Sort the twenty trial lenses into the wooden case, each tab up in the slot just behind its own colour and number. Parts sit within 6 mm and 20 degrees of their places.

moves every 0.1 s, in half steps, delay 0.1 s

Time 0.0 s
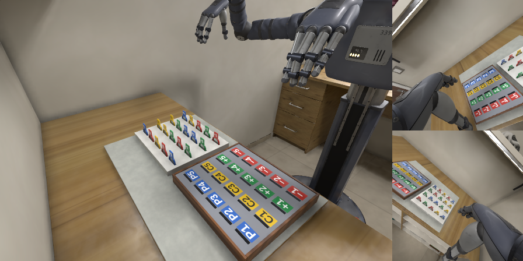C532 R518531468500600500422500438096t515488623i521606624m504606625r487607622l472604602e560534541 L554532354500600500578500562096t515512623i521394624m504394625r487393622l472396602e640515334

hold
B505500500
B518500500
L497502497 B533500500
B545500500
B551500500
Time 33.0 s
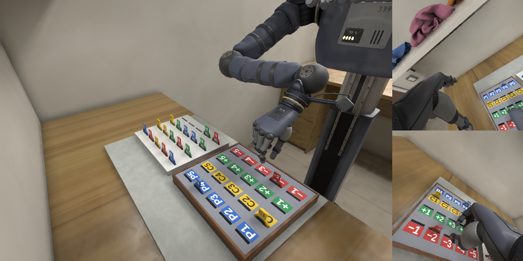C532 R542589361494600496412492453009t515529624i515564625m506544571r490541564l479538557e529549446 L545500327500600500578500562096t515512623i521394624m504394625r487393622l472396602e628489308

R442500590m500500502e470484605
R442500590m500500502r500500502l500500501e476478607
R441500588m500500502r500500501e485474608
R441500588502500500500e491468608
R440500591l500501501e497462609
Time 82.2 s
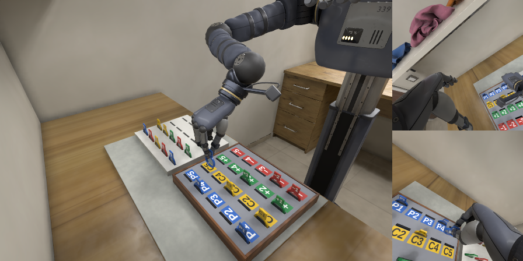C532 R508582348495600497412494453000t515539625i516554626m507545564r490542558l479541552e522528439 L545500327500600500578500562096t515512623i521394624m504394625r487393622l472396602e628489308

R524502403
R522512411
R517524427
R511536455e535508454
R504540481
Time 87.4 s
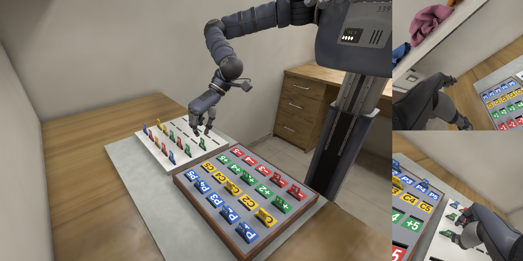C532 R503593394495600497412494453008t515530624i515563625m506544574r490540566l479539559e520528487 L545500327500600500578500562096t515512623i521394624m504394625r487393622l472396602e628489308

R500506498
hold
hold
R502512498t500505500i500496500
R501524496
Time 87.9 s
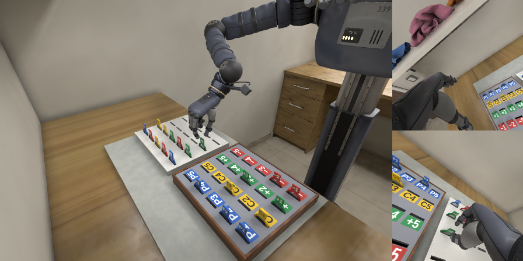C532 R503595394495600497412494453008t515531624i515563625m506544574r490540566l479539559e520529486 L545500327500600500578500562096t515512623i521394624m504394625r487393622l472396602e628489308

R500524498t500505500i500496500
R500518500t500505500i501495500
R500512500t500505500
R500508502t500505500i501495500
Rt500505500i500495500
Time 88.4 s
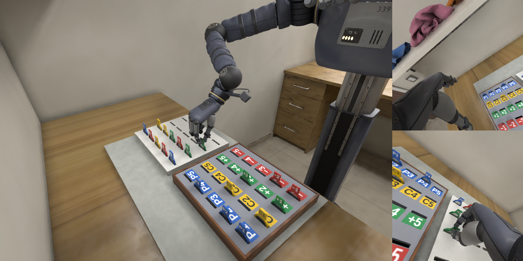C532 R503600394495600497412494453000t515538625i516557626m506544574r490540566l479539559e521532485 L545500327500600500578500562096t515512623i521394624m504394625r487393622l472396602e628489308

R502498500t500502500i500498500
R502492500t500506498i500495498m500500499r500500499
R500484500t501508497i501493497m500500497r500500497l500500498
R500466500
R502448498t501509497i502491497m500500497r500500497l501500497e493472504
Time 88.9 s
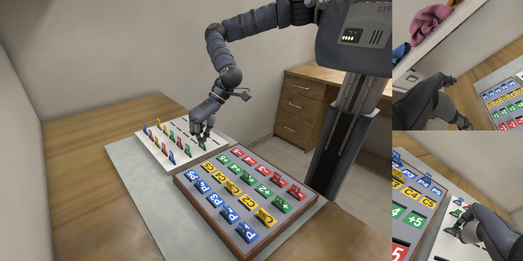C532 R503598394495600497412494453000t515541625i516555626m506544572r490540564l479539558e520530486 L545500327500600500578500562096t515512623i521394624m504394625r487393622l472396602e628489308

R509432484m500500497r500500497
R521428467m500500497l501501497
R537448443m500500497r499500497
R545476427
R545506425m500500497r500501498l500501498e495514419
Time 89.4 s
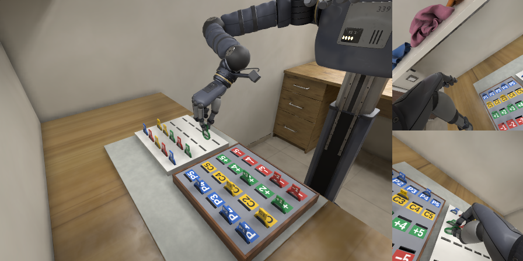C532 R509582385495600497412494453000t515541624i517555626m506544568r490540560l479540554e517527475 L545500327500600500578500562096t515512623i521394624m504394625r487393622l472396602e628489308

R537524437
R523536462
R511540485m500501498r499501499l500501499
R504532499
R500518502
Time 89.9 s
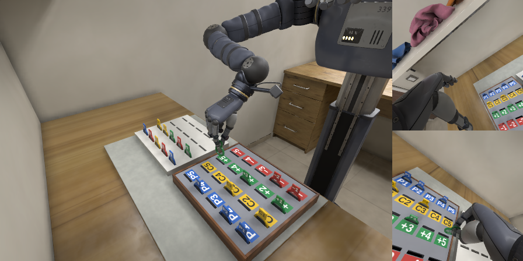C532 R516590373495600497412494453000t515541624i517555626m506545565r490541558l479541552e519532464 L545500327500600500578500562096t515512623i521394624m504394625r487393622l472396602e628489308

R500510500
hold
R500502500
hold
hold
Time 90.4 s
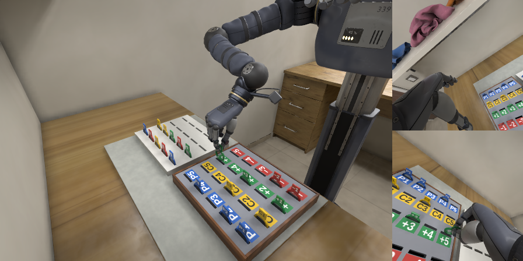C532 R516592373495600497412494453000t515541624i517555626m506545564r490542558l478541552e519533464 L545500327500600500578500562096t515512623i521394624m504394625r487393622l472396602e628489308

hold
hold
R502502500
R502506502
R502510502500502502500
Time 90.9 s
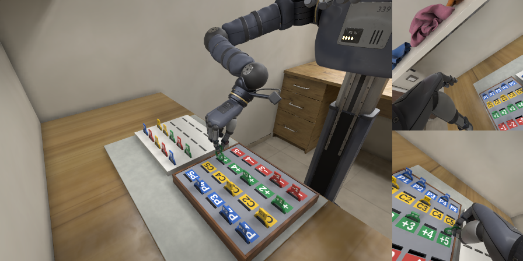C532 R516593373495600497412494453000t515541624i517555626m506545564r490542558l478541552e519533464 L545500327500600500578500562096t515512623i521394624m504394625r487393622l472396602e628489308

R500510502
R502510502
R502510500
R502510500498500500500
R500510500
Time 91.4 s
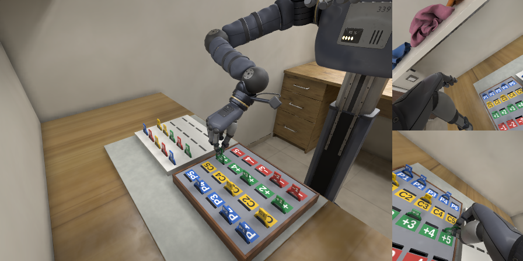C532 R516596373494600497412493454000t515541624i517555626m506545564r490542558l478541552e520535464 L545500327500600500578500562096t515512623i521394624m504394625r487393622l472396602e628489308

R500510500t502508497r500501499
R500510500
R500510500
R500510500e500498498
R500506502
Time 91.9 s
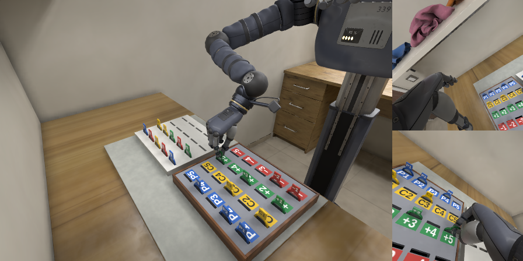C532 R516599373494600496412493454000t516540624i517555626m506545564r490542557l479541552e520536464 L545500327500600500578500562096t515512623i521394624m504394625r487393622l472396602e628489308

hold
hold
R500500500
Rt501506498i500494498
Rt500502499i500498499
R500500498t500499500i500501500
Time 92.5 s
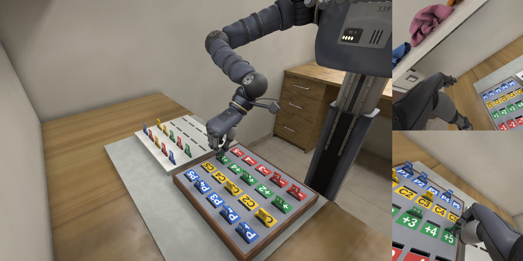C532 R516599373494600496412493454000t516540624i516555626m506545564r490542557l479541552e520536464 L545500327500600500578500562096t515512623i521394624m504394625r487393622l472396602e628489308

Rt500498500i500502500
R500498500t500497500i500503500
R500494502t500496500i500504500
R500488502t500492500i499507500m500501503r500500503l500500502
R498472502i499505500m500499507r500500504l500500503
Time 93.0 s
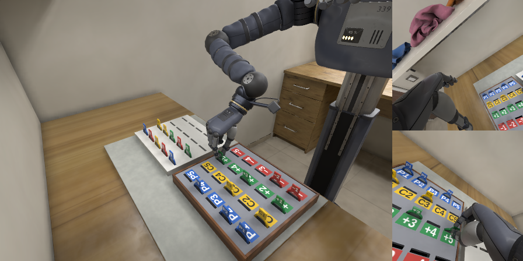C532 R516598373494600496412493454003t515535624i517560626m506545565r490542558l478541552e520535464 L545500327500600500578500562096t515512623i521394624m504394625r487393622l472396602e628489308

R492458508m500499505r500499503l500500504
R469458529i499501500m500500503r500497504l501498505
R446468555m500500502r500498504l501498503e491466563
R431482570r500499505l500499503e497468579
R425494578m500500502r500500502e504472583
